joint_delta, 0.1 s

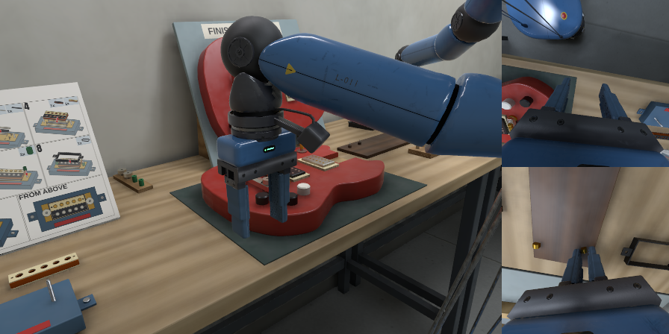R joints 42 36 42 0 -79 34, 489 -581 27, 0 0 -100, 97 24 0, 16. L joints 21 -15 123 0 -108 -31, 318 309 101, 0 0 -100, 17 99 0, 55. Torso joints 805. Base. Camera 13 624 340, 67 -66 -35, -71 -70 -5

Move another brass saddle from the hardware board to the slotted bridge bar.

R500500501500499500491 B500500500
